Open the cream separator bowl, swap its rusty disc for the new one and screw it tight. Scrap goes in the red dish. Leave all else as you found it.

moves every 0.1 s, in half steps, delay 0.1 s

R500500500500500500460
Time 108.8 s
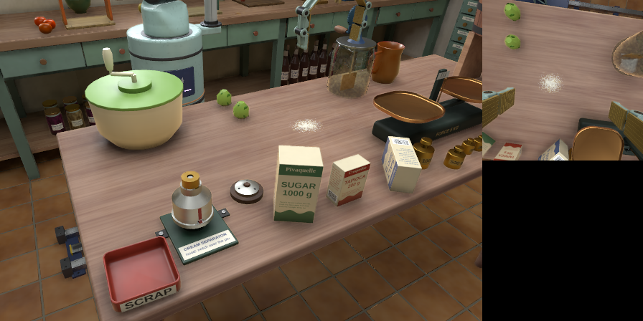C535 R559575508500600500587500549176e489411560

R494500490500508500460
R483500476500518500460
R467500453500534500460
R452502433500548500460
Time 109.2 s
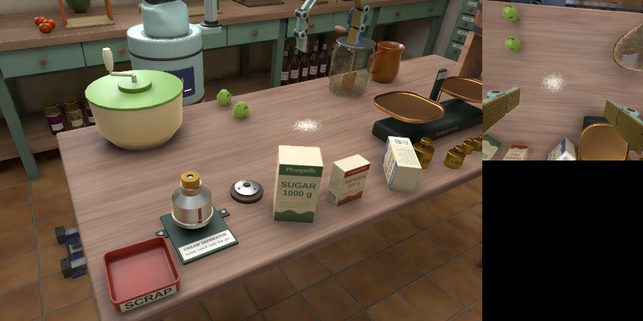C535 R557575505500600500591500541155e488411559

R442504419500560500460
R436504411500566500460
R434504410498568502460
R434506408498568502460
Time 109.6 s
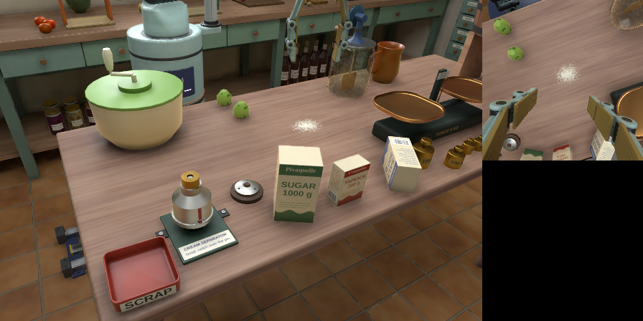C535 R545576488501600501600499497097e483412551

R434508408498568502464
R432508406498568502500
R434508406496568502500
R436510408496568502500
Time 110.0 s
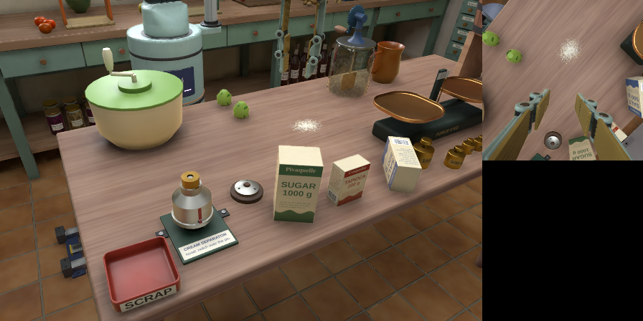C535 R531577469501600502586500449054e477415540

R434512408496570504500
R434512406496570504500
R434512408496568502500
R434512408496568502500
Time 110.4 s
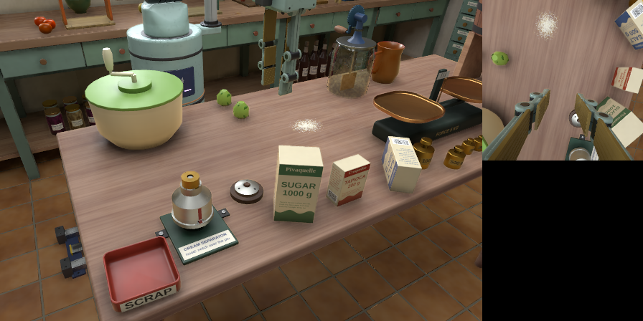C535 R517580449501600502550501414054e472419528

R434512408496568502500
R436516406498568502500
R434514408498568502500
R436514405496568502500
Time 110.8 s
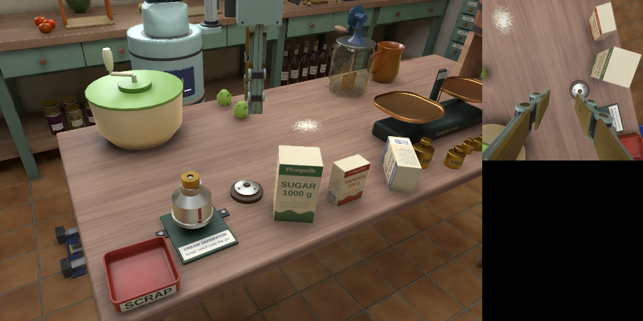C535 R503582430501600502503502400054e466425516

R436516408496570504500
R436516408496570504500
R434518408496568502500
R434518408496568502500
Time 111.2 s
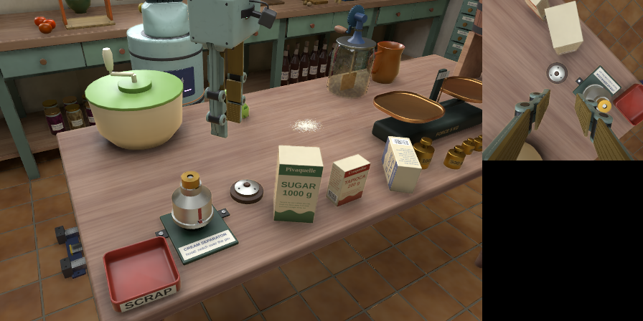C535 R489586411500600502453502412054e460433504

R438516411496564502500
R448518421496558502500
R456512437496546502500
R469510453494534502500
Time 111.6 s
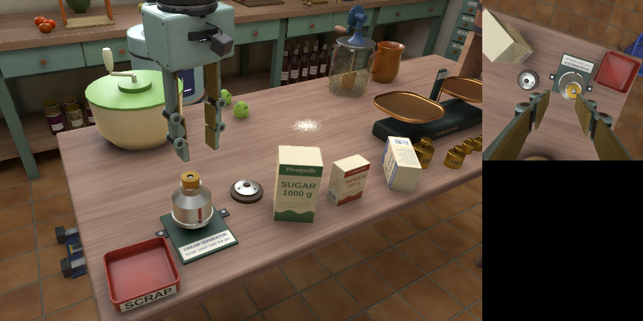C535 R477589393501600502419502441054e453443492

R481506472496520502500
R494502490496508502500
hold
hold
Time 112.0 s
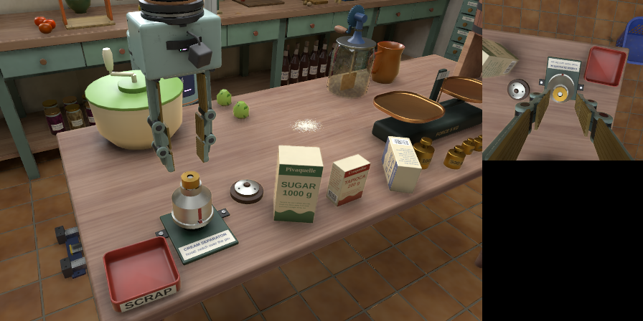C535 R473590388500600501412501452054e451447488

hold
hold
R502514500
R504530502
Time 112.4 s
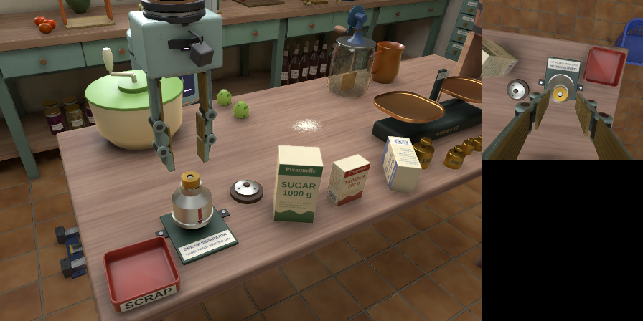C535 R473590389500600500413500451054e451446488

R504548504
R504550506
R502544504
R502530502
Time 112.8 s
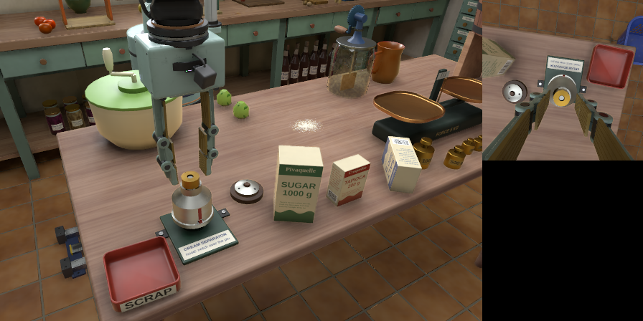C535 R474600389500600500413500451054e452449486

R500512502
hold
R500500500
R500500500500500500460
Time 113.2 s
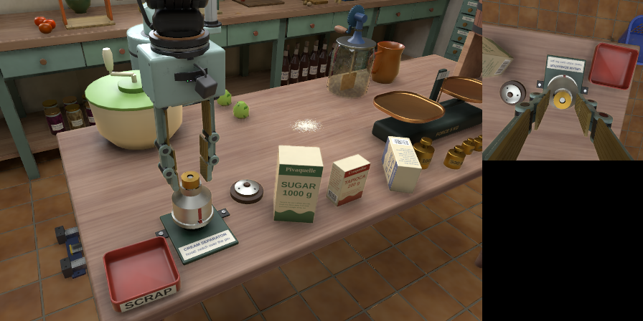C535 R474602390500600500413500451054e453451485

R500502500500500500460
R500500502500500500460
R500500500500500500460
R500500500500500500463
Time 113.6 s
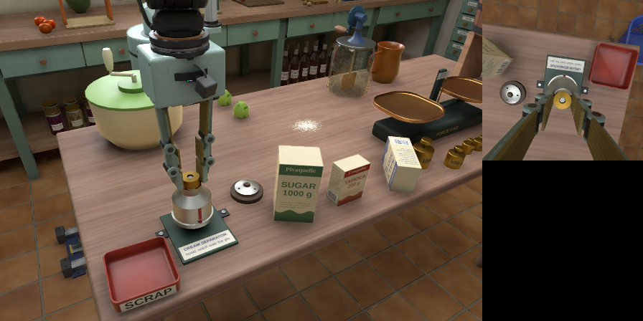C535 R474602390500600500413500451034e453451485

hold
hold
hold
R500500500500466500500
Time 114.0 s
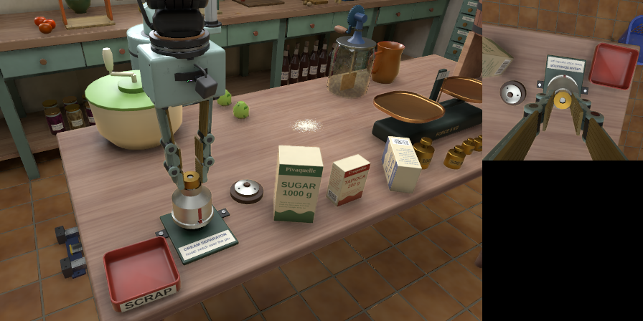C535 R474602390500600500413500451033e453451485

R500500500500432500500
R500500500500416500500
R500500500500416500500
R500500500500416500500
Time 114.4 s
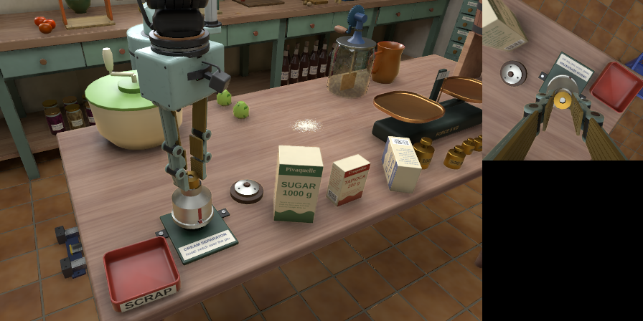C535 R474602390500600500444500417033e453451485

R500500500500416500500
R500500500500416500500
R500500500500416500500
R500500500500416500500
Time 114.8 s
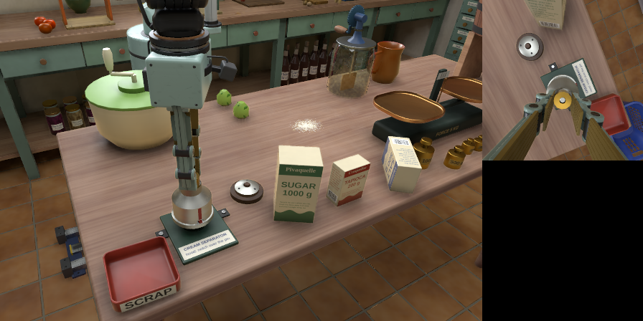C535 R474602390500600500503500400033e453451485

R500500500500416500500
R500500500500416500500
R500500500500416500500
R500500502500416500500
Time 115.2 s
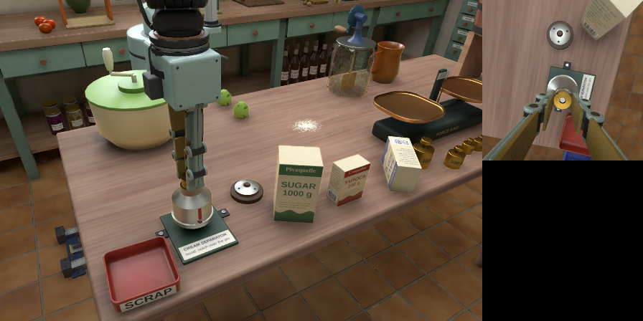C535 R474602389500600500560500420033e453451485

R500500502500416500500
R500500502500416500500
R500500502500418500500
R500500502500418500500
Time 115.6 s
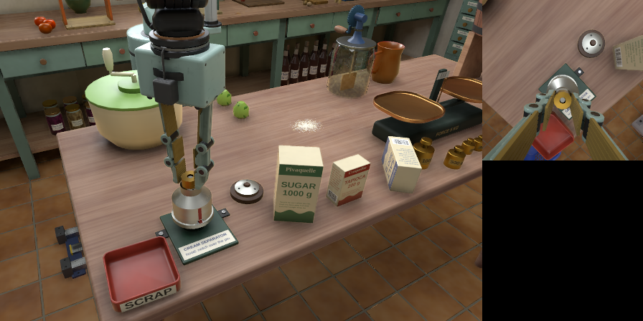C535 R474602389500600500595500470033e453451485

R500500502500416500500
R500502502500416500500
R500502502500416500500
R498502502500416500500
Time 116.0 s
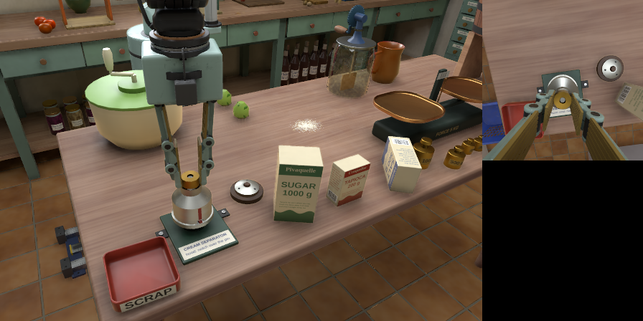C535 R474602389500600500595500530033e453451485

R498502502500416500500
R498502502500416500500
R498502502500416500500
R498502502500416500500
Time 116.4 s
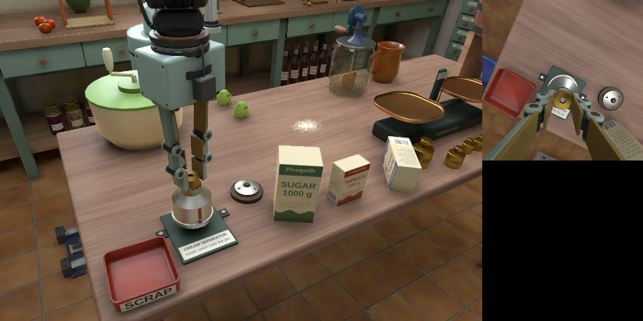C535 R475602389500600500566500575033e453451485

R498502502500416500500
R498502500500416500500
R498502500500416500500
R498502500500418500500
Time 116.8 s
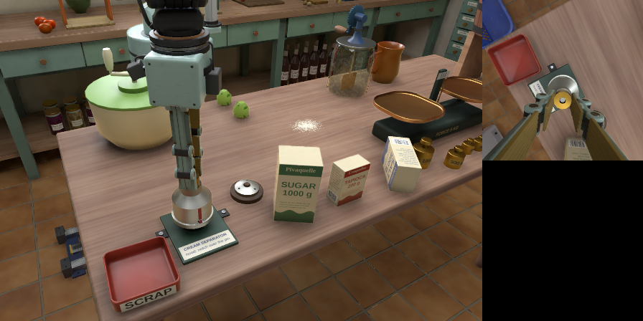C535 R475602390500600500503500600033e453451485

R498502500500418500500
R498502500500416500500
R498502500500416500500
R498502500500416500500
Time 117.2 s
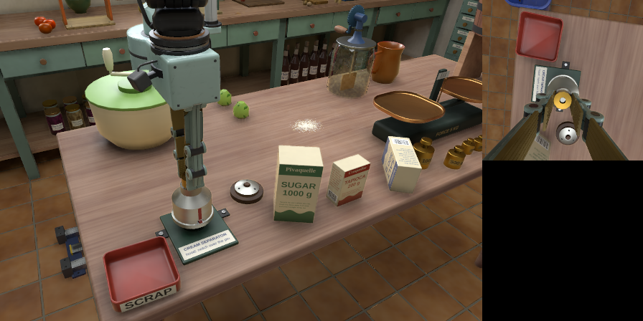C535 R475602390500600500451500587033e453451485

R498502500500416500500
R498502500500416500500
R498502500500416500500
R498502500500416500500
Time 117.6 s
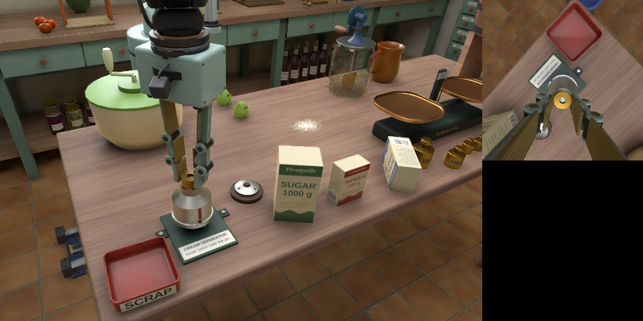C535 R474602390500600500407500536033e453451485

R498502500500426500500
R498502500500458500500
hold
hold
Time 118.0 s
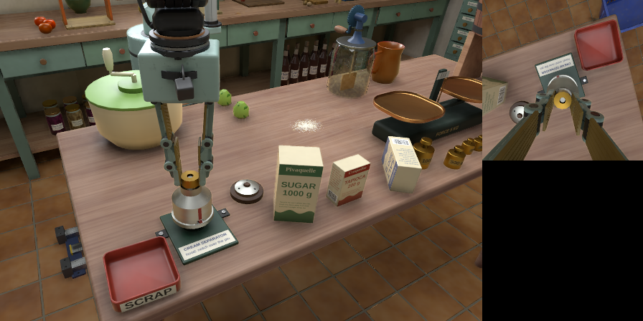C535 R474602390500600500400500495033e453451485

R500502500500500500514
hold
hold
hold
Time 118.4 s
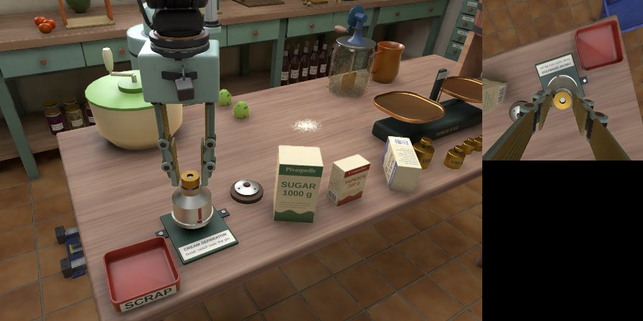C535 R474602390500600500400500494048e453451485

R500500500500502500500
R500500498500526500500
R500500500500558500500
R500500500500578500500
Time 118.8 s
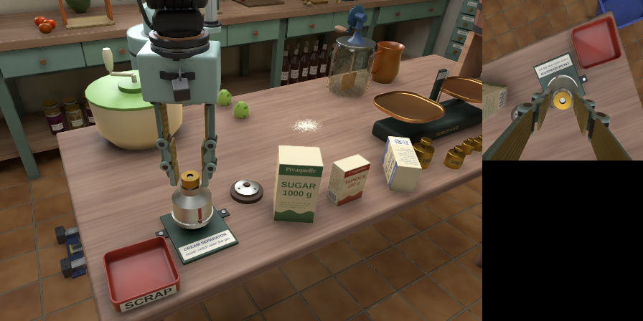C535 R474602389500600500400500507048e453451484

R500500500500582500500
R500500500500582500500
R500500500500582500500
R500500500500584500500
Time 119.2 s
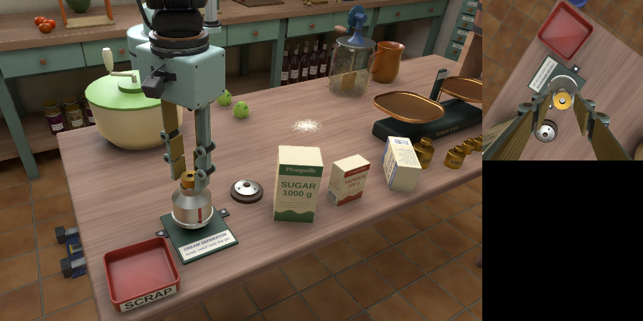C535 R474602390500600500422500562048e453451484

R500500500500584500500
R500500500500582500500
R500500500500582500500
R500500500500582500500
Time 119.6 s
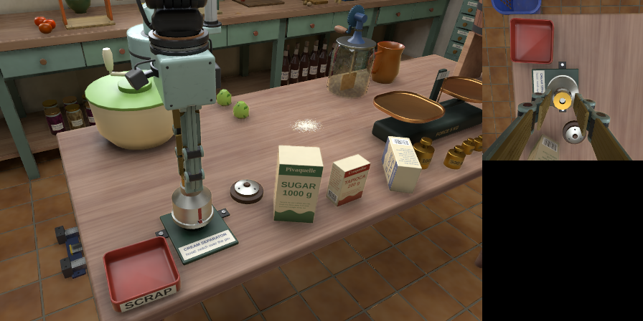C535 R474602390500600500472500596048e452451485

R500500500500582500500
R500500500500584500500
R500500500500584500500
R500500500500582500500
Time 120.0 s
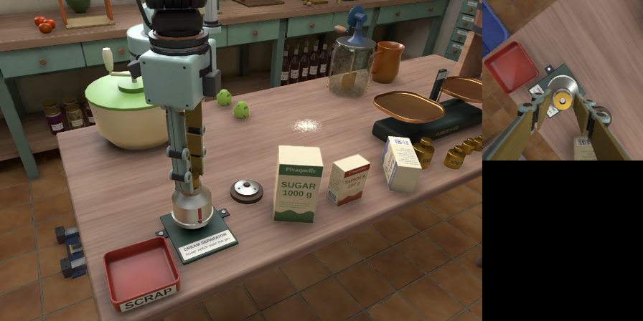C535 R474602390500600500532500595048e452451485

R500498500500582500500
R500500500500582500500
R500500500500582500500
R500500500502582500500
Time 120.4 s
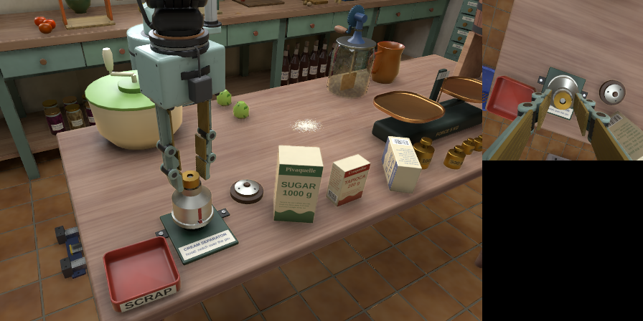C535 R474602390500600500580500560048e453450485

R500500500502582500500
R500500500500582500500
R500500500500584500500
R500500500500584500500
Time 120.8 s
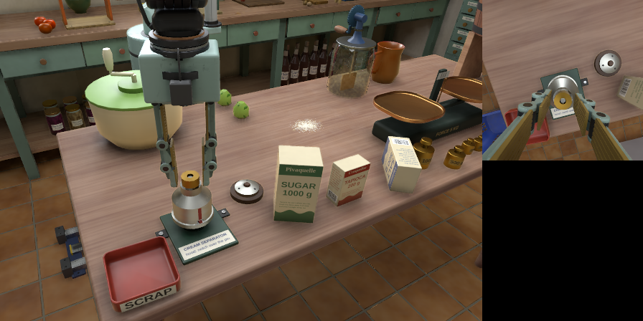C535 R474602390500600500599500511048e453451485

R500500500500582500500
R500500500500582500500
R500498500500582500500
R500500500500582500500
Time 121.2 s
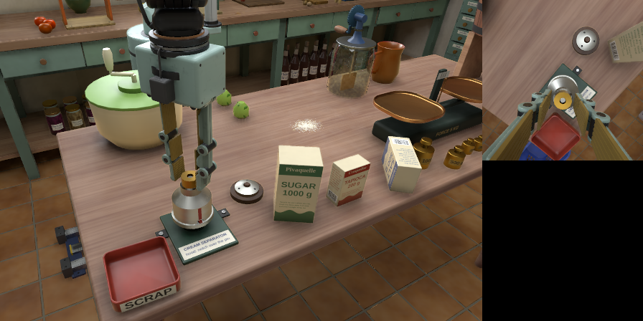C535 R474602390500600500584500445048e453451485

R500500500500582500500
R500500500500584500500
R500500500500584500500
R500500500500582500500
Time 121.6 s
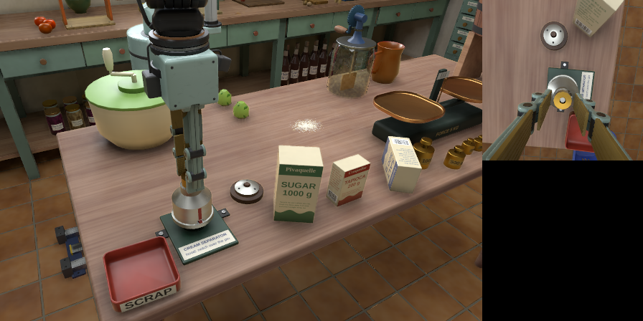C535 R474602390500600500537500407048e453451485

R502500500500582500500
R500500500500582500500
R500498500500582500500
R500500500500582500500
